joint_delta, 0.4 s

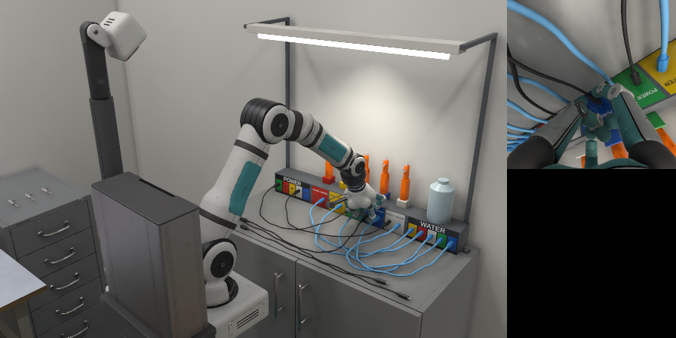R joints 2 29 99 6 28 -10, 714 -14 46, 42 3 -91, 91 6 42, 39, tips 0 28 100, 14 -5 147, 16 22 108, -16 22 108, -14 -4 146. Torso joints 528. Base. Camera -586 -856 875, 63 67 -39, 72 -70 -3

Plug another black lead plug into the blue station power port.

R499500512507468493501t500500499i500500500m500500501r500500500l500500500 B500500500
